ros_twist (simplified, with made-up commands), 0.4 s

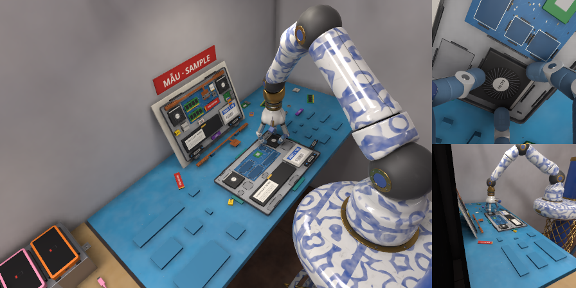R 500 -236 27, 0 0 -100, 100 -1 0, 51, tips 0 -30 145, 32 15 146, -31 15 146. Base. Camera 40 474 775, 56 -49 -67, -73 -67 -12

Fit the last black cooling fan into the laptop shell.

twist: {linear: {x: 0.000, y: 0.002, z: 0.027}, angular: {x: 0.00, y: 0.00, z: 0.00}}
gripper: {position: 0.069}
thumb: {thumb_x: 0.000, thumb_y: -0.045, thumb_z: 0.009}
index: {index_x: 0.042, index_y: 0.027, index_z: 0.011}
middle: {middle_x: -0.048, middle_y: 0.026, middle_z: 0.012}
cmd_vel: {linear: {x: 0.000, y: 0.000}, angular: {z: 0.000}}
